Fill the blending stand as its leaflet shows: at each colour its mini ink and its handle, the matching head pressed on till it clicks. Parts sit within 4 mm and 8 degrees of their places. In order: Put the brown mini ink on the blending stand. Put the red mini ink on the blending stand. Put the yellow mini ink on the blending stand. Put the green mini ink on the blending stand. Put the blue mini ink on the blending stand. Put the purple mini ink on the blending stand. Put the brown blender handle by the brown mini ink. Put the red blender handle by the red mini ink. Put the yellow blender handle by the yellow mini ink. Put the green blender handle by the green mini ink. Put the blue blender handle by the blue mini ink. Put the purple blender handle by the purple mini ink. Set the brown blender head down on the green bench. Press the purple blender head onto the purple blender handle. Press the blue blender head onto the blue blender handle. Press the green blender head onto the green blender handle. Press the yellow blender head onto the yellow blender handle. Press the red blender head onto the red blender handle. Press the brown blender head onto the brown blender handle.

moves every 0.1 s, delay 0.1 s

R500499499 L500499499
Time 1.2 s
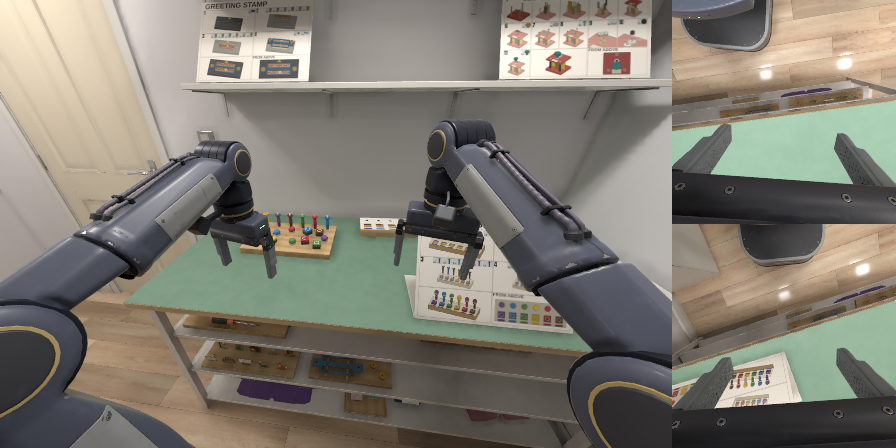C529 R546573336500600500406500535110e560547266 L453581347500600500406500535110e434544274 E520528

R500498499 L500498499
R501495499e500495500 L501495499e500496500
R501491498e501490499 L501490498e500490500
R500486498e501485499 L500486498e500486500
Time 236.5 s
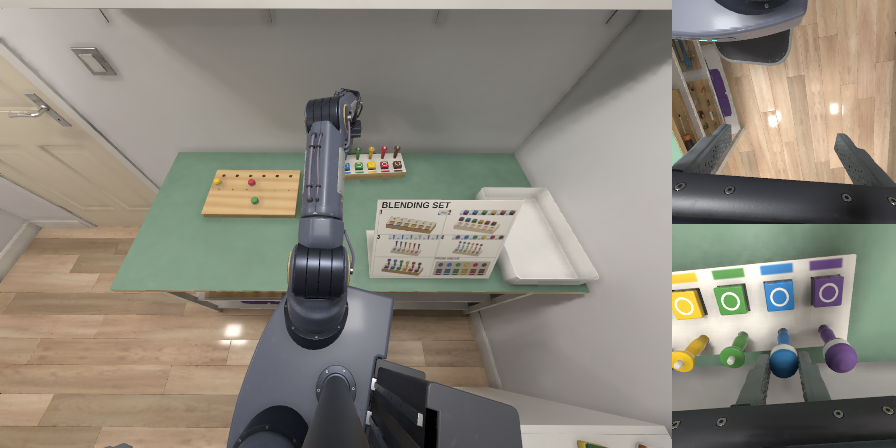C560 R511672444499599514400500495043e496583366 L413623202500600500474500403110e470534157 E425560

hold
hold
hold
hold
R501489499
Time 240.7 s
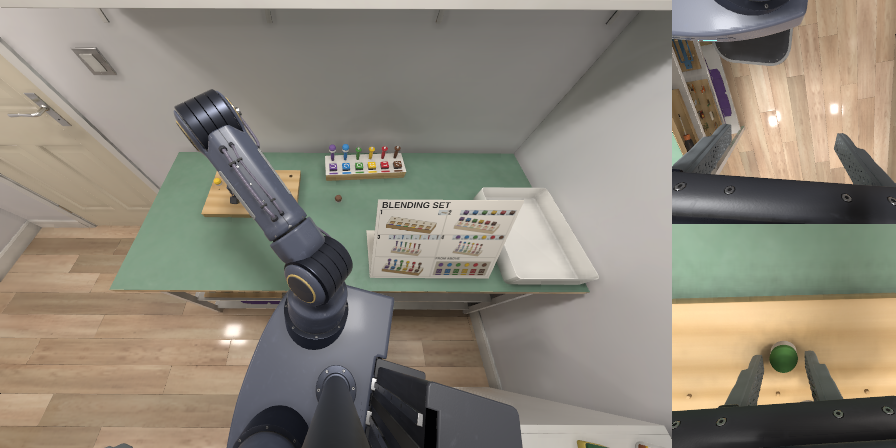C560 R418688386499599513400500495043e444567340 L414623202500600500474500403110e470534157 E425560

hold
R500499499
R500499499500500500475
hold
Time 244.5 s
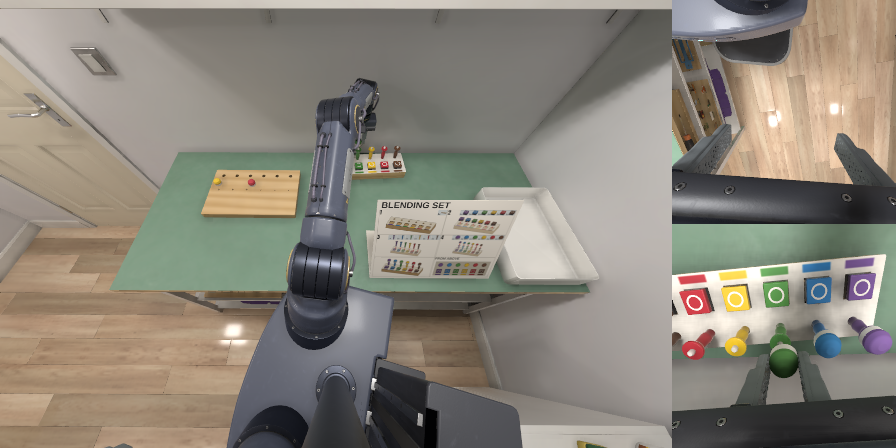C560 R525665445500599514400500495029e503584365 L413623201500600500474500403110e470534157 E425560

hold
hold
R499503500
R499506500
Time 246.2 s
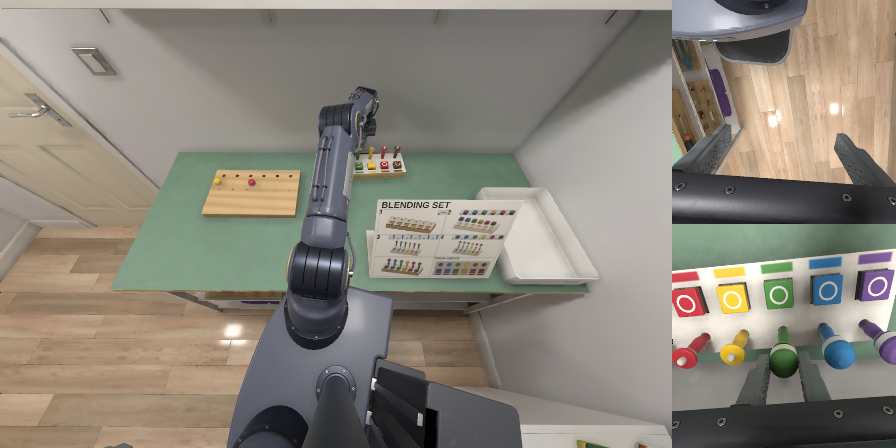C560 R526671446500599515400501495029e503587367 L413623202500600500474500403110e470534157 E425560

R500512498
R500513497
R500500500500500500500
R500500499
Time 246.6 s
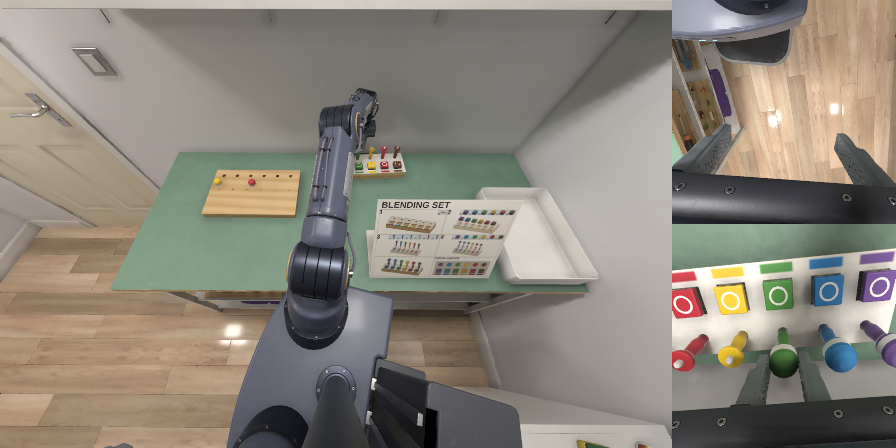C560 R525672446500599515400501495029e504588367 L413623202500600500474500403110e470534158 E425560

hold
hold
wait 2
R500500498499500500514
hold
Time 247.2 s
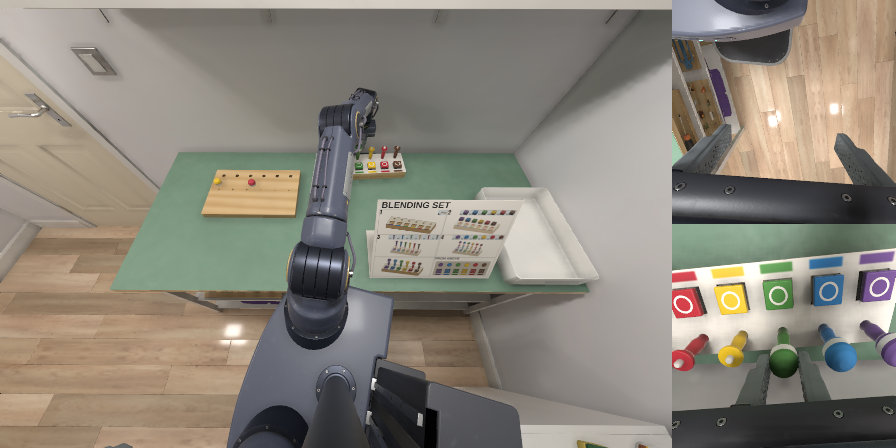C560 R525671446500599515400501495029e503588367 L413623202500600500474500403110e470534157 E425560

R501500498
hold
hold
hold
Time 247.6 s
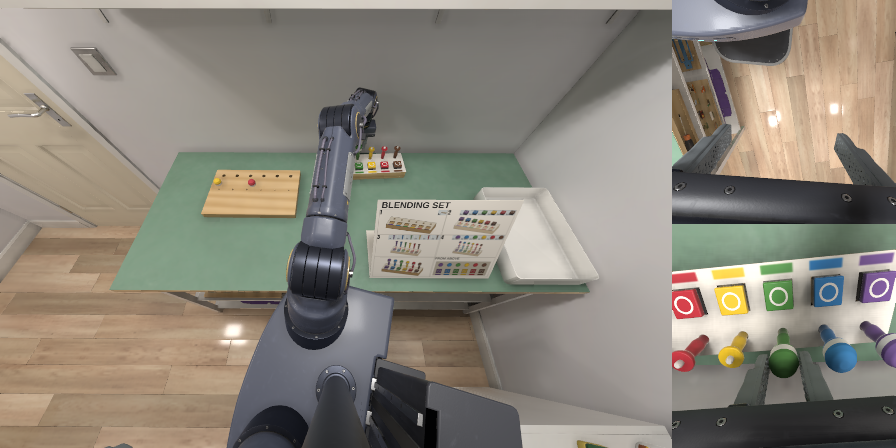C560 R526672446500599514400501495043e503588367 L413623201500600500474500403110e470534157 E425560

hold
hold
hold
R500488499
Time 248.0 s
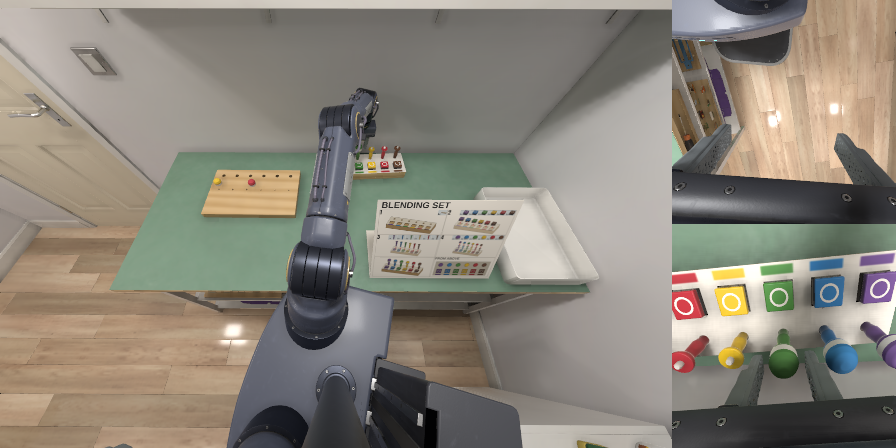C560 R526672445500599514400501495043e503588367 L413623201500600500474500403110e470534157 E425560

R499477498
R492466497
R482464494500499501500
R466474491501496501500
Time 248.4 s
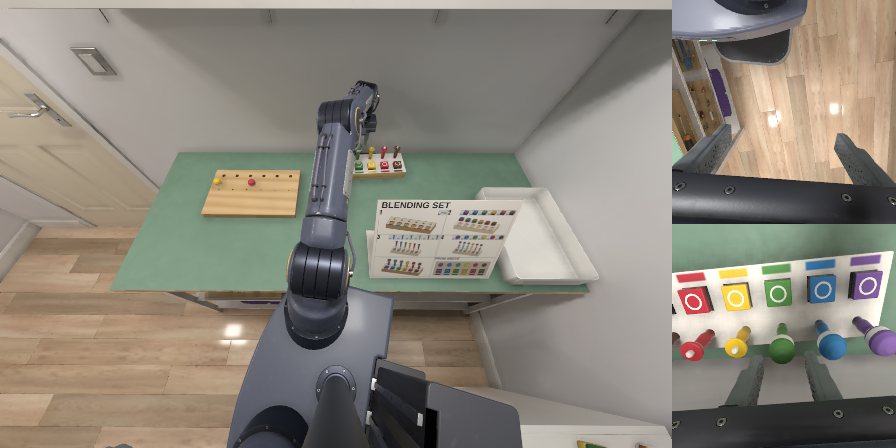C560 R523662445500599514400500494043e501579364 L413623201500600500474500403110e470534157 E425560

R454489488502495500500
R446496486502494500500
R447497486501494500500
R446498486501494500500
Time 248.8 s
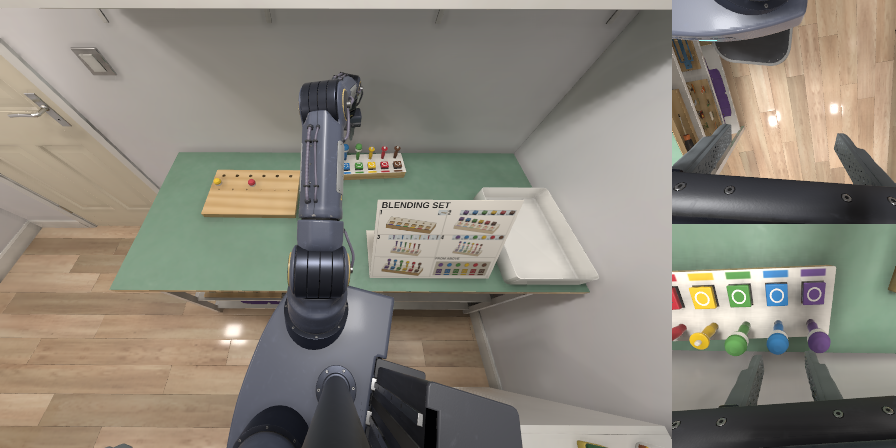C560 R504657440498599517401500487043e491568359 L413623201500600500474500403110e470534157 E425560

R445499485502494500500
R446499485502493501500
R446498486501493501500
R447499486501494501500
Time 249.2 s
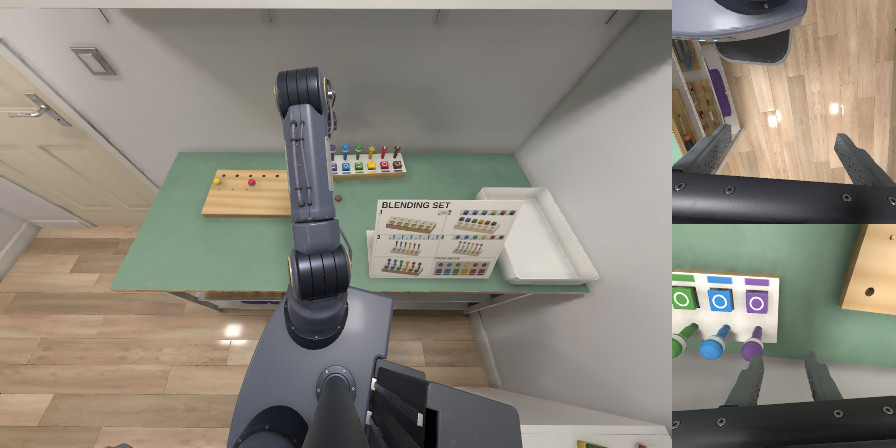C560 R480657434496598519403500477043e482562354 L413623202500600500474500403110e470534157 E425560

R446499486502494501500
R446498485502494501500
R447498486501494501500
R447499486501494501500
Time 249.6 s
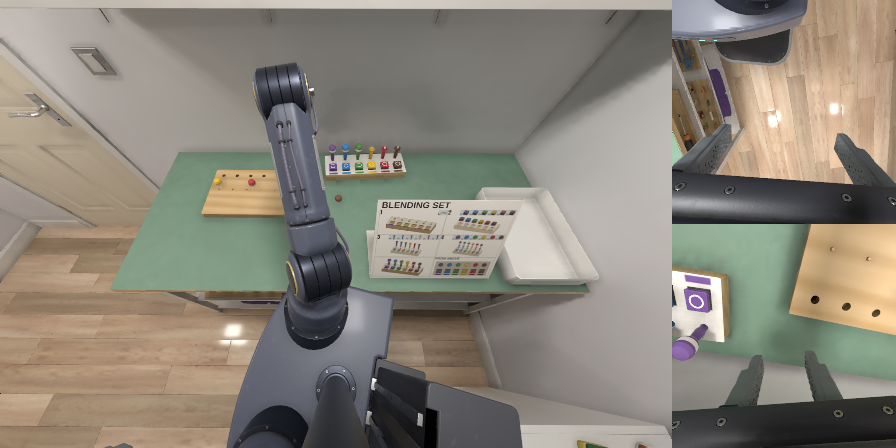C560 R457657429493598520405500469043e474560350 L413623202500600500474500403110e470534157 E425560

R447500486502494501500
R446500485502494501500
R447501485502494501500
R446501486502493501500
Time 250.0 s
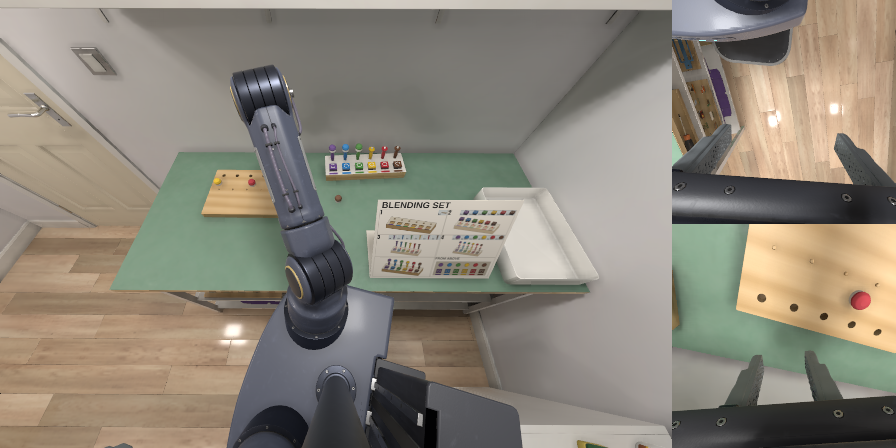C560 R434657423490597522408500460043e464560347 L413623202500600500474500403110e470534157 E425560

R447502486502493501500
R446504485501494501500
R448505486501494501500
R447508486502494501500
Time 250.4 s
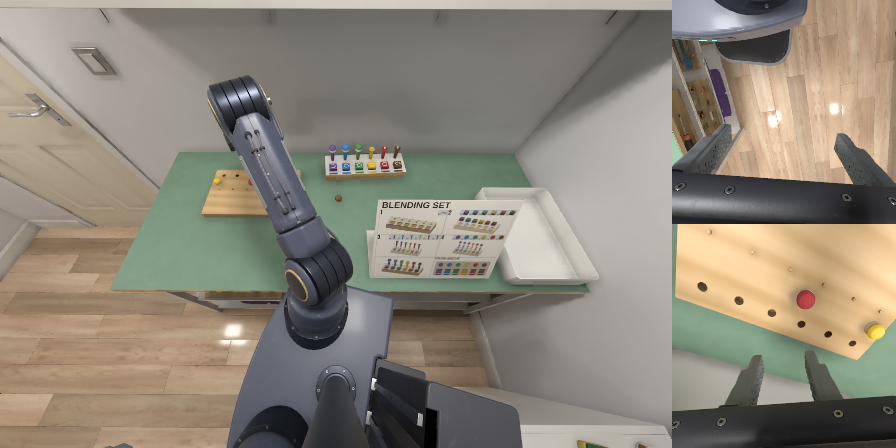C560 R411659417487597523412500452043e454565346 L413623202500600500474500403110e470534157 E425560

R447510486502494501500
R448514486502494502500
R451518487501494502500
R456525488501494501500
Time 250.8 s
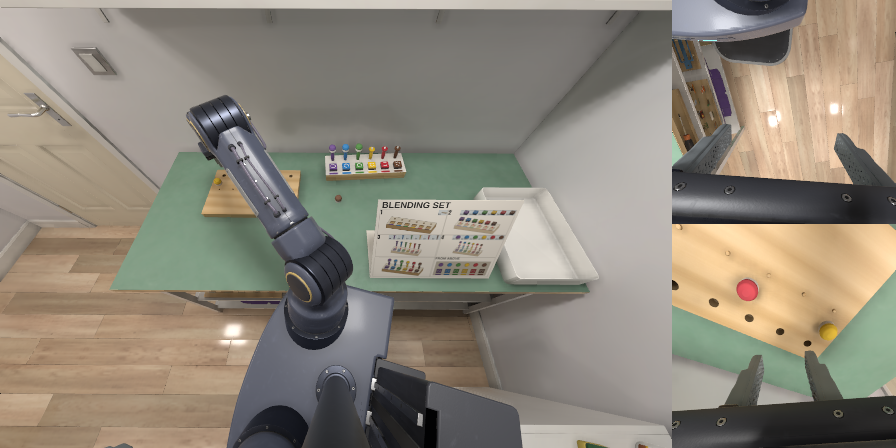C560 R388664412484596524417500444043e442576344 L414623202500600500474500403110e471534157 E425560

R462530490502494501500
R477530493502495502500
R489525496
R498513499500499501500
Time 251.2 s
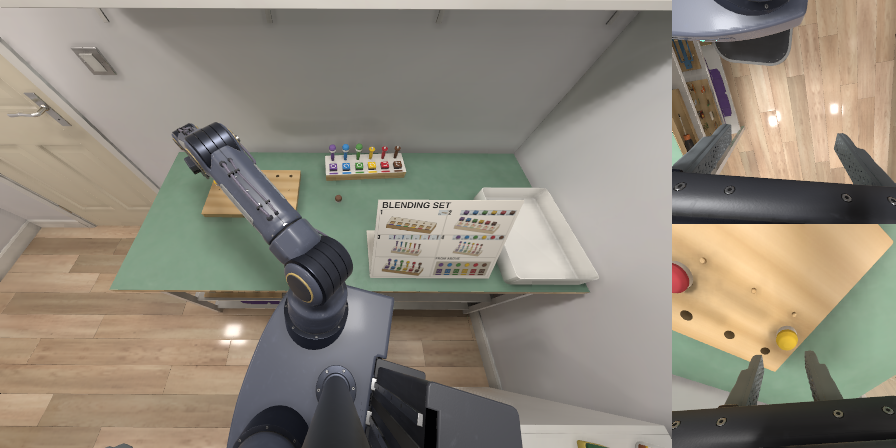C560 R375677408481595524421500438043e436588344 L414623202500600500474500403110e471534157 E425560

R500504499
hold
hold
R500505501501500500500
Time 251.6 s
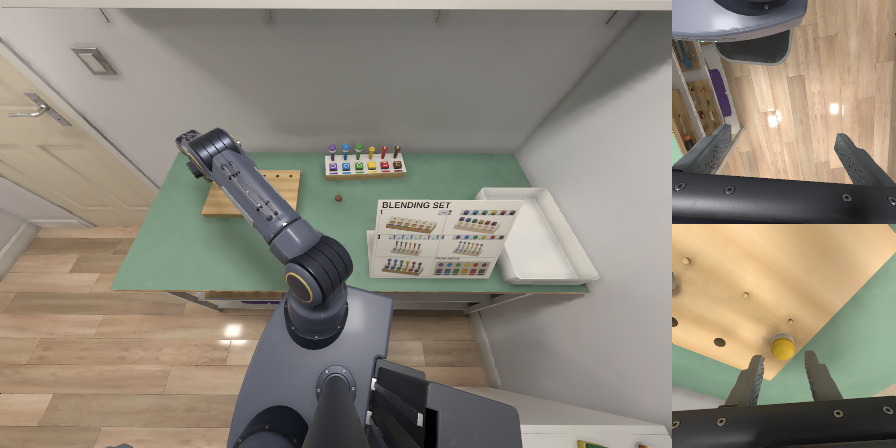C560 R374679408480595524422499438043e436589344 L414623202500600500474500403110e471534157 E425560

R499512503
R498518504
R497518505
R498516504
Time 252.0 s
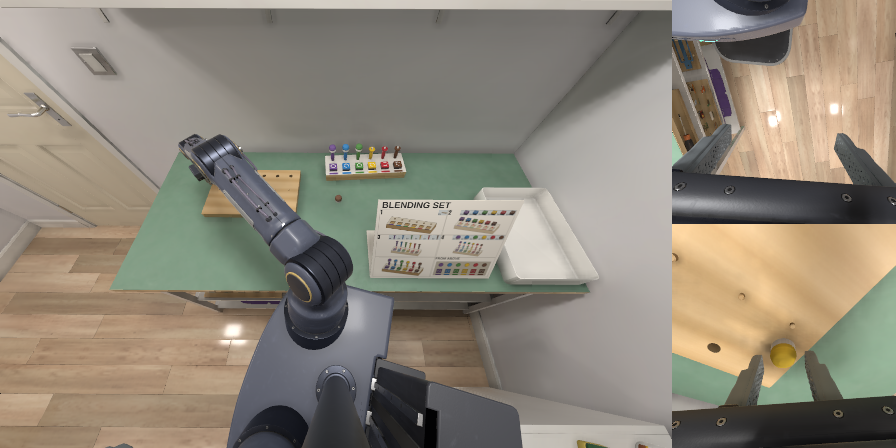C560 R373686410480595524422500438043e434596345 L414623202500600500474500403110e471534157 E425560

R499510502
R499504500
hold
hold
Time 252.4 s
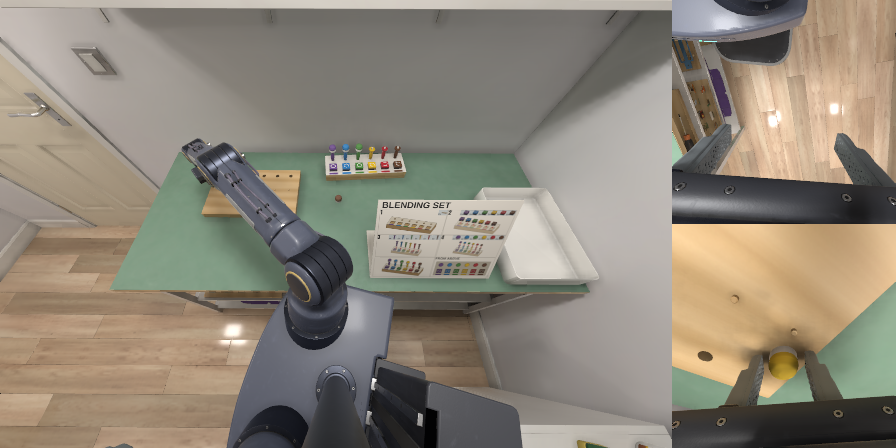C560 R372689411480595524422500438043e434600346 L414623202500600500474500403110e471534157 E425560

R501498499500499500475
R501499500
hold
hold
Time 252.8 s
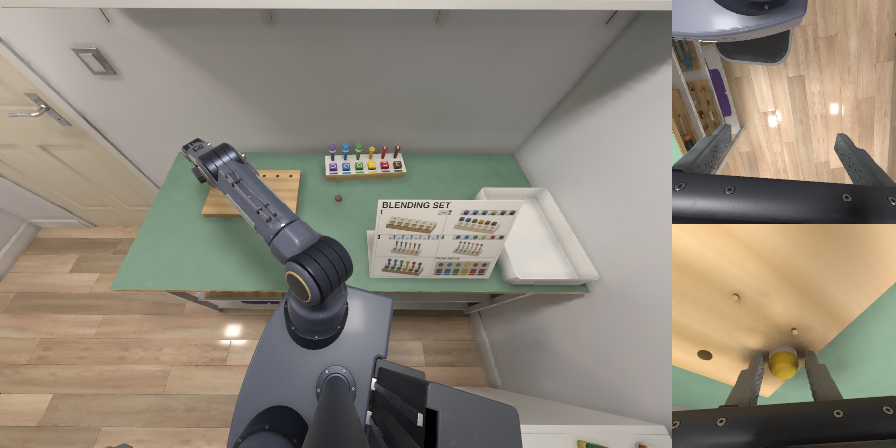C560 R372689411480595524422500437031e434600346 L414623202500600500474500403110e471534157 E425560

hold
hold
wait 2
R502488499500502500500
R505475500500503500500
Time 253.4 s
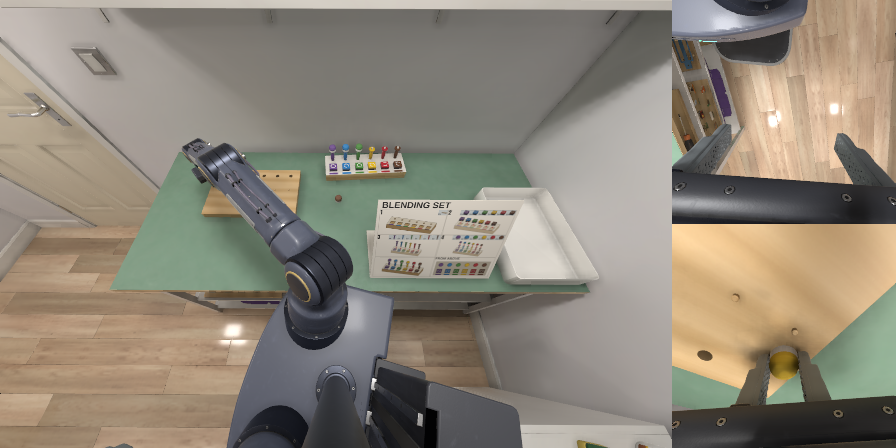C560 R373688411481595524422500438029e434599346 L414623201500600500474500403110e471534157 E425560

R512461502501504500500
R520455503500505500500
R530454505500506500500
R539461507500506499500
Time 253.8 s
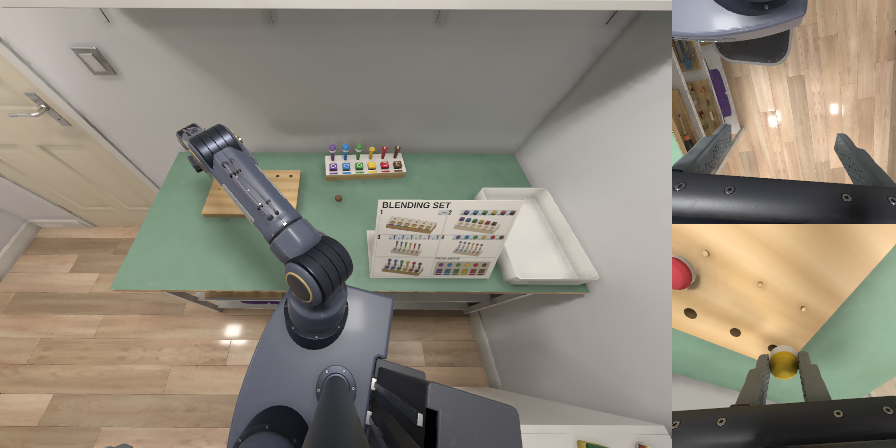C560 R380671413482595526417500444029e439582345 L414623202500600500474500403110e471534157 E425560

R546466509500506499500
R550473509499506500500
R552479510499506500500
R554482511500506499500
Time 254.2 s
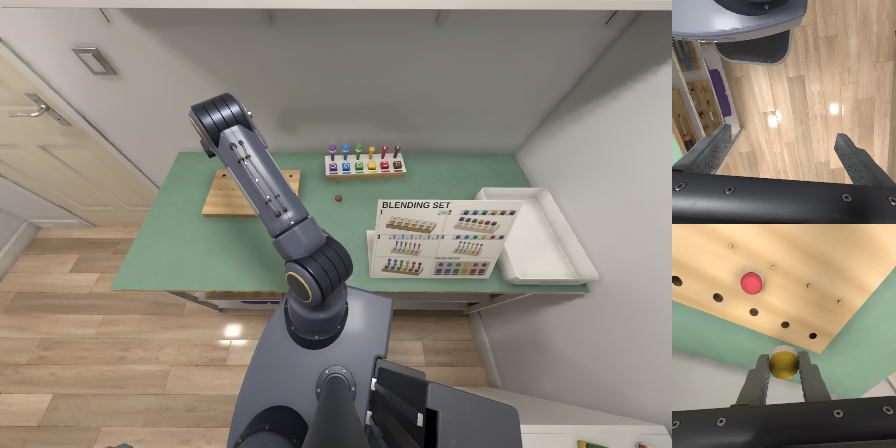C560 R401659417484595527413500451029e450567345 L414623202500600500474500403110e470534157 E425560

R555485511500506499500
R555488510500506500500
R555491510500507500500
R555493510500506500500
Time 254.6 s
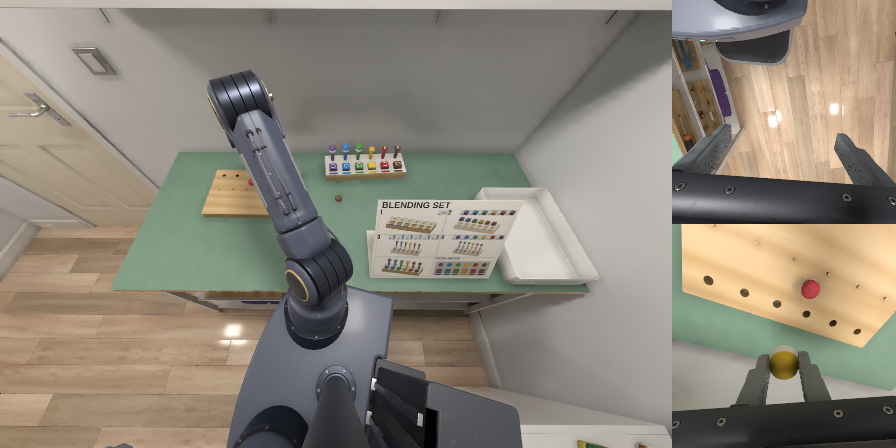C560 R424654422487595529409500460029e462559345 L413623202500600500474500403110e470534157 E425560

R555494510500506500500
R557495511500506500500
R556497511500506500500
R557498511500506499500
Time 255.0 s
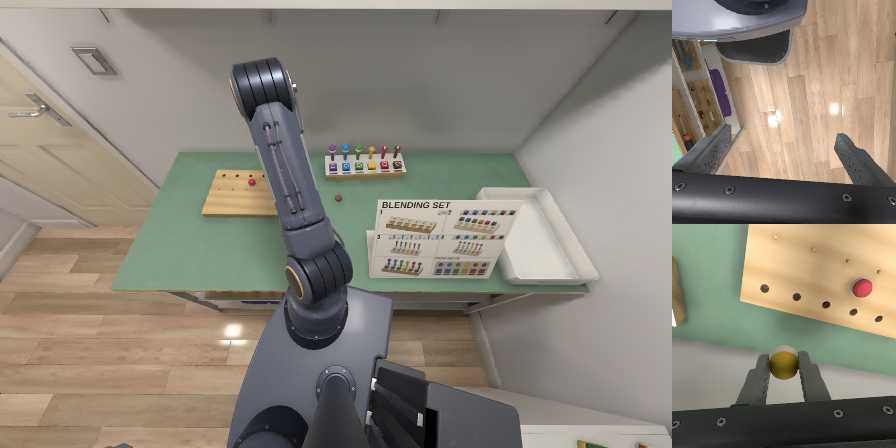C560 R447653427490595530405500468029e473555346 L413623202500600500474500403110e470534157 E425560

R556498510500507499500
R556498510500506500500
R556500510500506500500
R556500511500506500500
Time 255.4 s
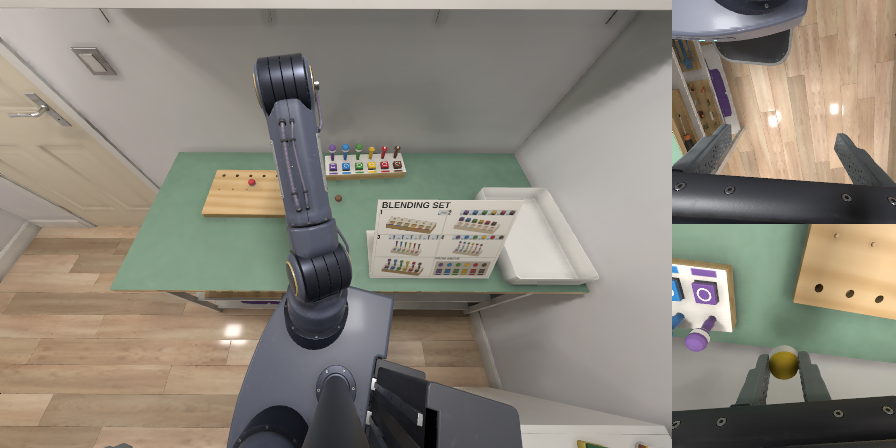C560 R471653432493595530403500476029e482555348 L413623202500600500474500403110e470534157 E425560

R556500511500506500500
R557501510500506500500
R555502510501506500500
R555502510501506500500
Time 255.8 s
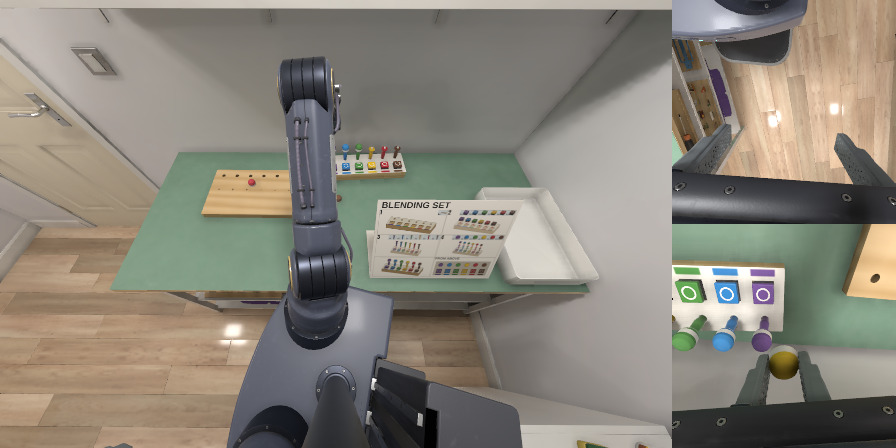C560 R495653437496595531401500485029e491558352 L413623202500600500474500403110e470534157 E425560

R555503510500506500500
R556505510500507500500
R556507510500507500500
R555508510501506499500
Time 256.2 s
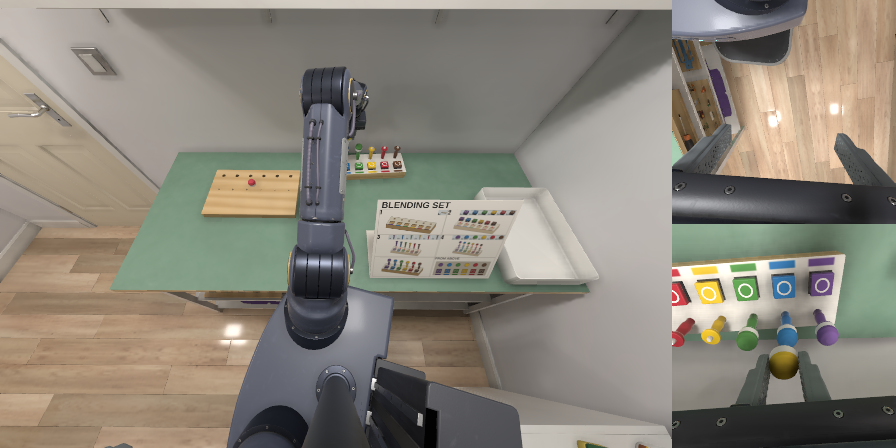C560 R519656442498595531400500495029e500565356 L413623202500600500474500403110e470534157 E425560

R553512510501506499500
R549517509501506500500
R534519506500504500500
R519518502500502500500
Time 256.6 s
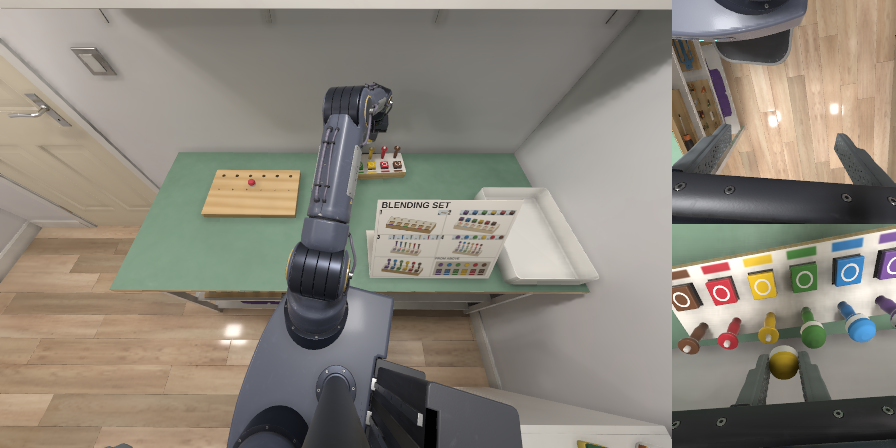C560 R538663445501595531400500503029e509576361 L413623201500600500474500403110e470534157 E425560

R507511500
hold
hold
hold
hold
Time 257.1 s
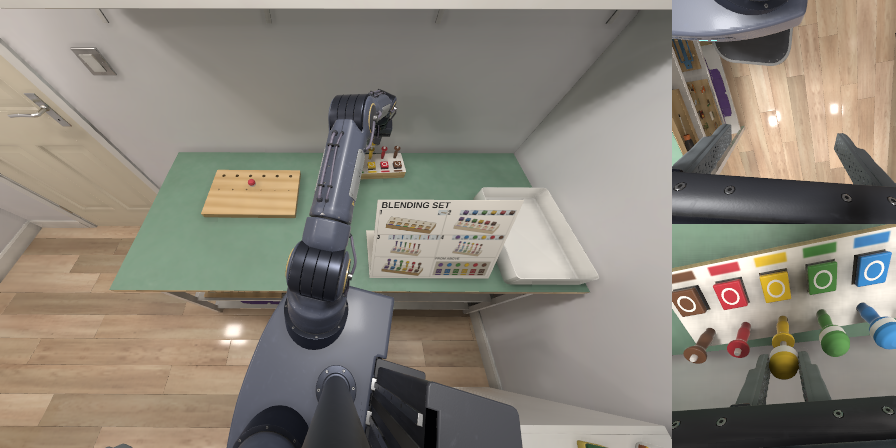C560 R540666446501595531400500503029e510579362 L413623201500600500474500403110e470534157 E425560

R500502500
R500506500
R501508500
R501507499
R500506499
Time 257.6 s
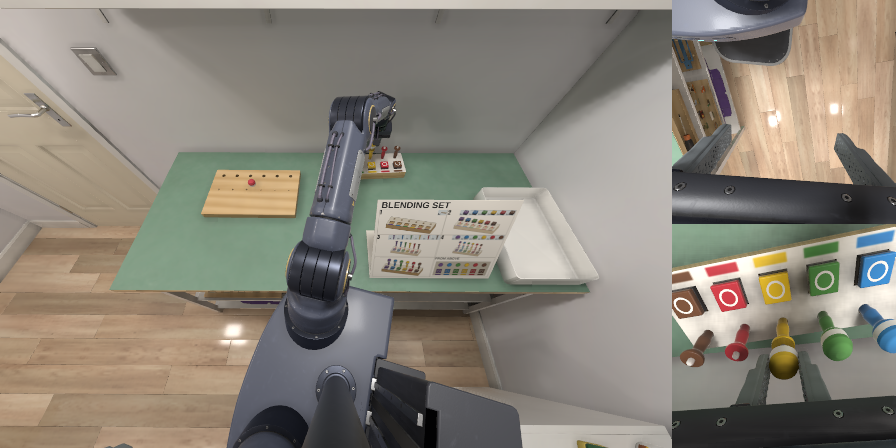C560 R540669446501595531400500503029e510581363 L413623201500600500474500403110e470534157 E425560

R499504499
R499502499
hold
hold
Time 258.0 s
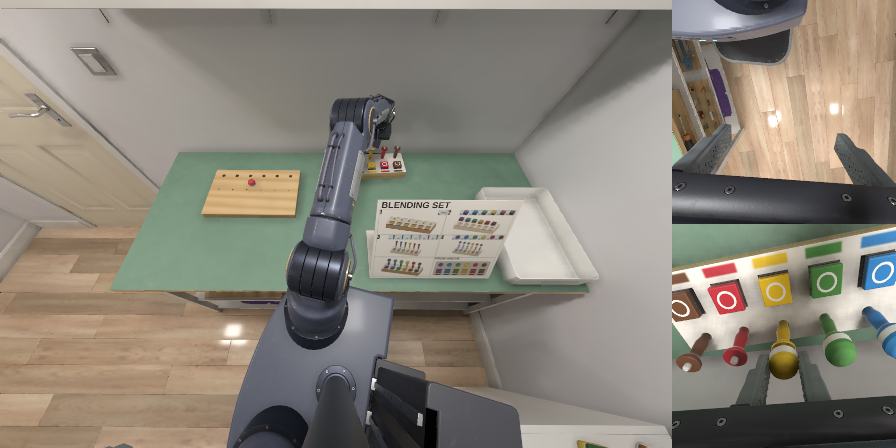C560 R540670446501595531400500503029e510581363 L413623202500600500474500403110e470534157 E425560

R500503498
R500504498
R500504498
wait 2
R499505498
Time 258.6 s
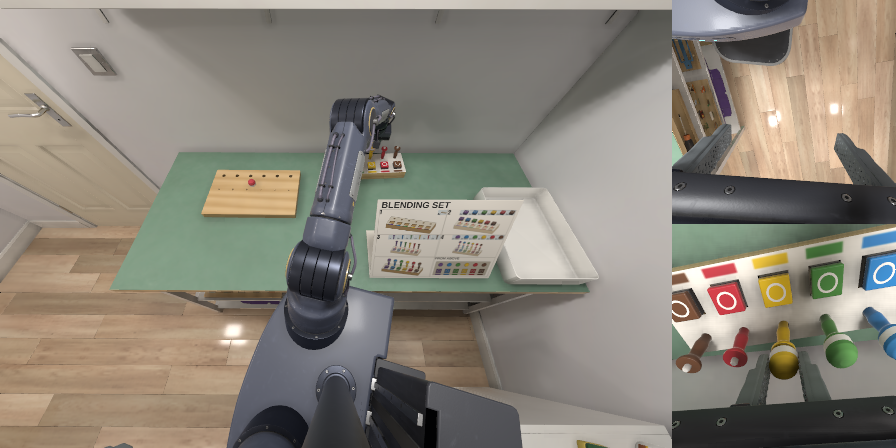C560 R540671446501595532400501503029e511582364 L413623202500600500474500403110e470534157 E425560

R499506498
R499508498
R499510498
R499512497
R499514497
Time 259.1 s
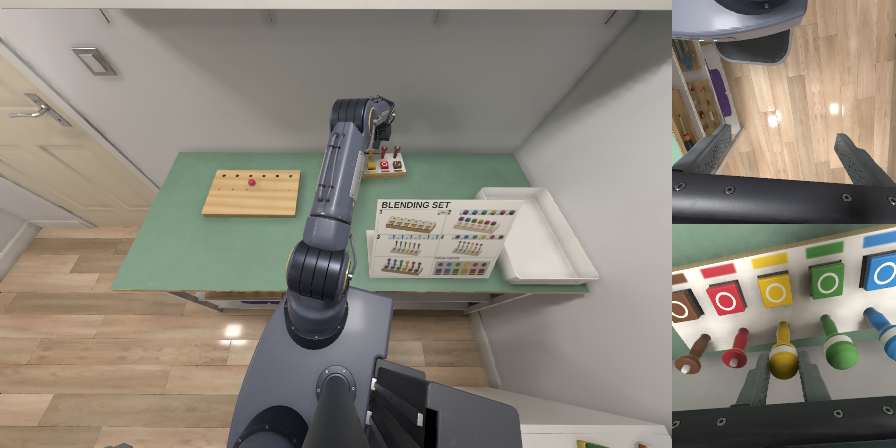C560 R540672447502595532400501503029e511582364 L413623202500600500474500403110e470534158 E425560

R500500500500500500500
R500500499499500500500
R500500499
hold
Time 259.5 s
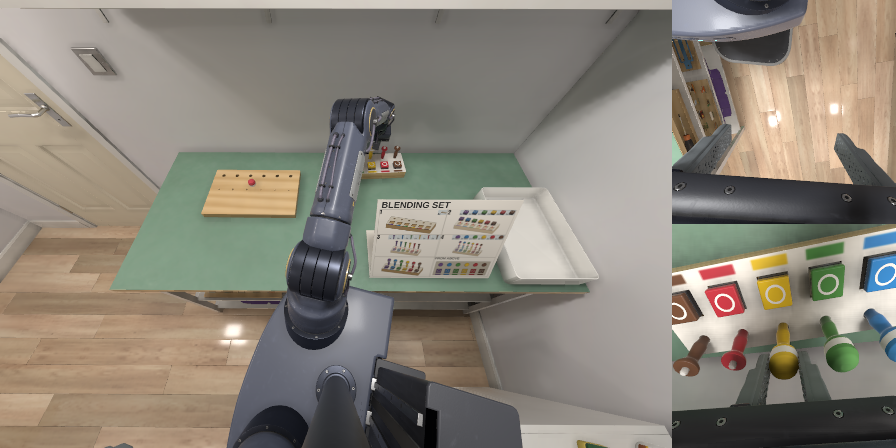C560 R540672446501595532400500503029e510582363 L413623202500600500474500403110e470534157 E425560

hold
hold
R500500498500500500514
R500500498499501500500
hold
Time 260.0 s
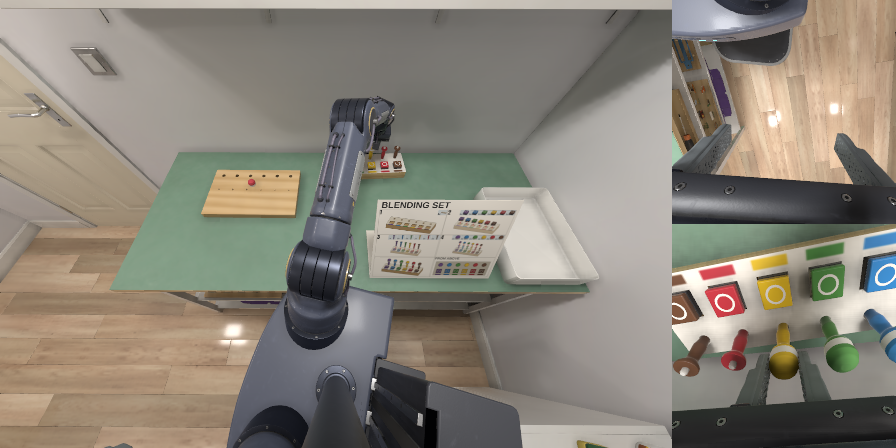C560 R540672446502595532400501504029e510582363 L413623202500600500474500403110e470534157 E425560

hold
hold
hold
hold
R500489499
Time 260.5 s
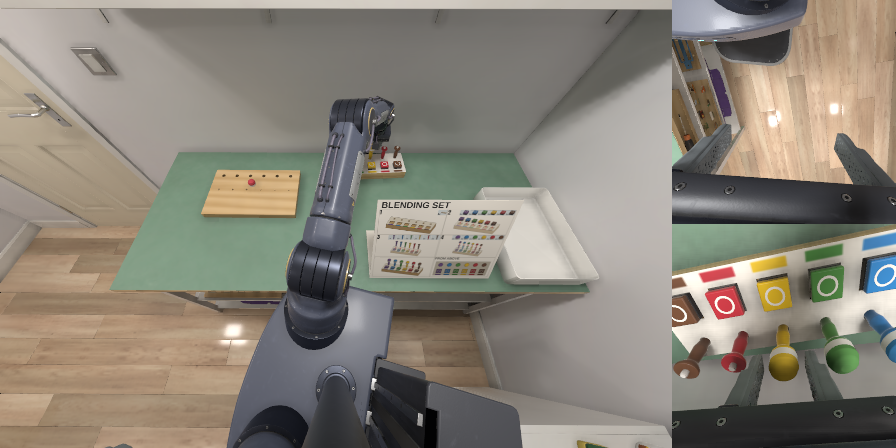C560 R540672446502595531400501504043e510582363 L413623201500600500474500403110e470534157 E425560

R499477498
R494466497
R487462495500499500500
R471471491
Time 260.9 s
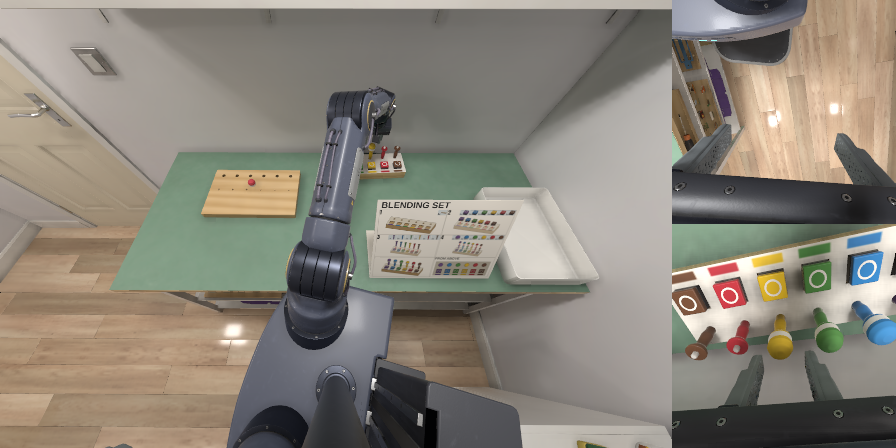C560 R537660445502595531400501503043e508574360 L413623201500600500474500403110e470534157 E425560

R456485486500499500500
R448493484499498500500
R449495484499498500500
R448497484
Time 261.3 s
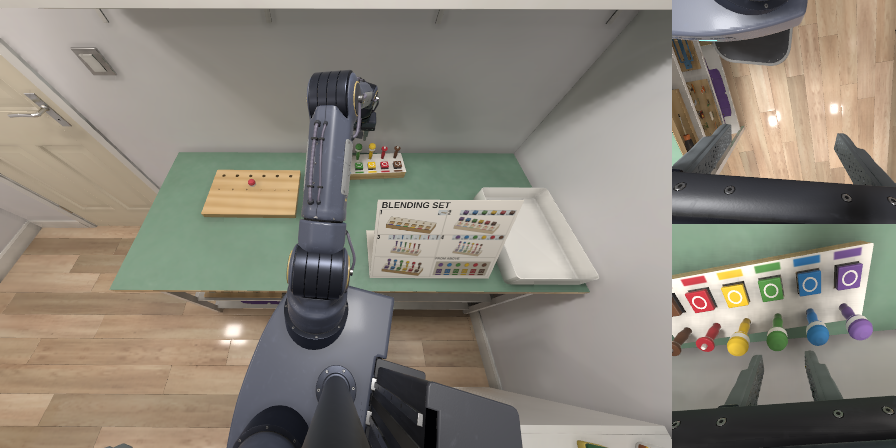C560 R518656439501595531400501501043e498562355 L413623201500600500474500403110e470534157 E425560

R448497483500498501500
R448498483
R449498484499498500500
R447498483
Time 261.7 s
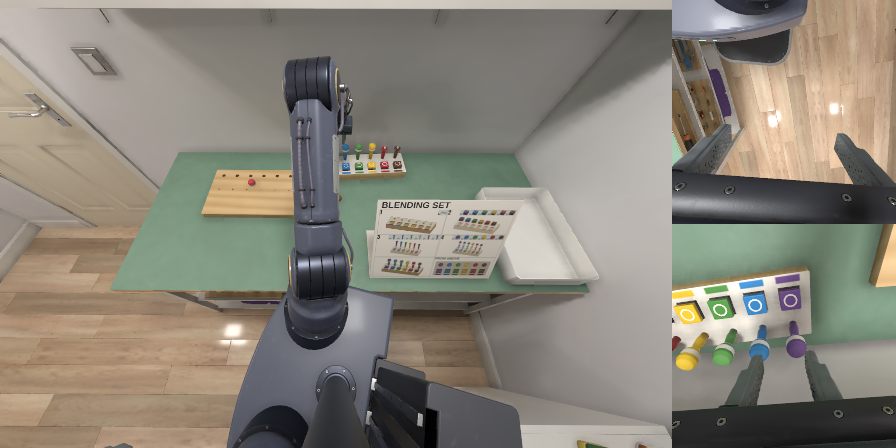C560 R495655433500595530400500499043e488556350 L413623202500600500474500403110e470534157 E425560

R448498483499498500500
R449499484
R449499484500498500500
R448500483500498500500
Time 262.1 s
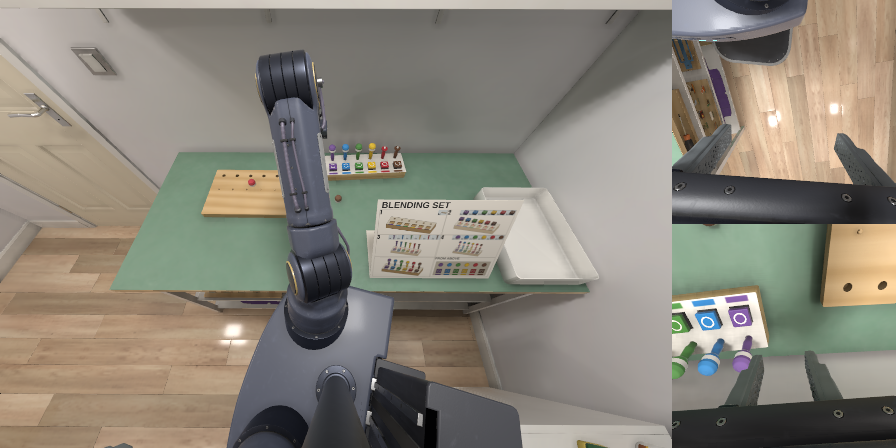C560 R473655426499596530400500496043e479553345 L413623202500600500474500403110e470534157 E425560

R450500484500498500500
R449502484
R449503484499498501500
R449505484
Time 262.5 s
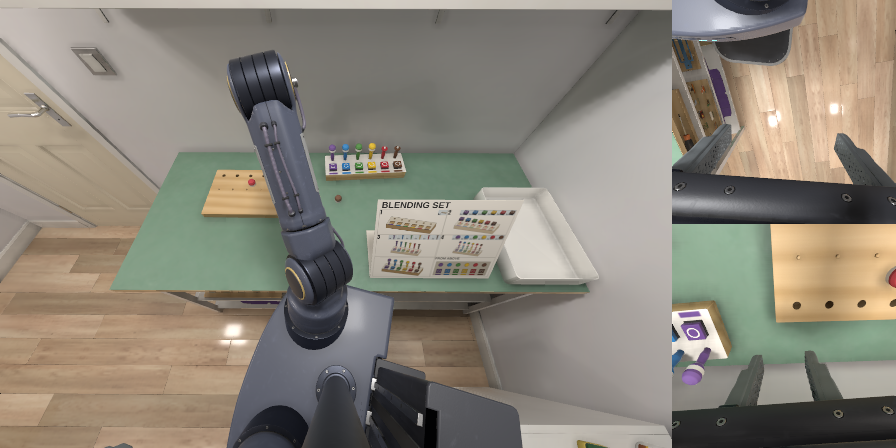C560 R451656419498596529400500494043e469552342 L413623202500600500474500403110e470534157 E425560

R449506484500498500500
R450509484500498500500
R450512484
R453517485500498500500
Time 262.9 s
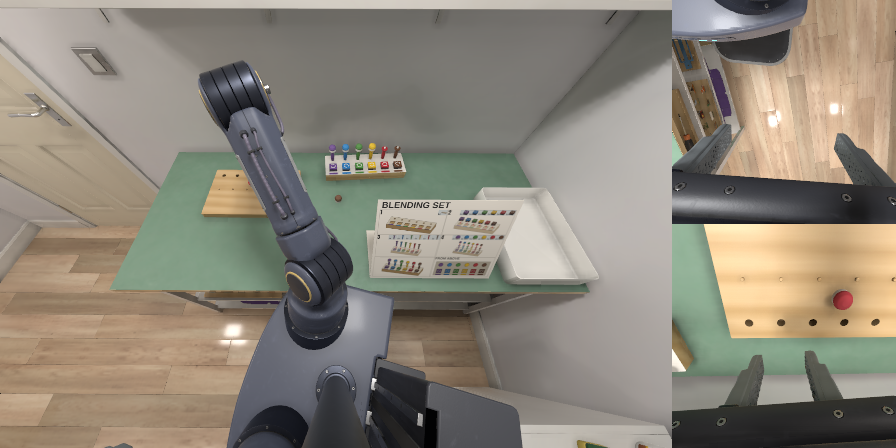C560 R429660413498596529400500492043e457556340 L413623202500600500474500403110e470534157 E425560

R455522485
R462528487499498500500
R469534489
R481533493500499501500
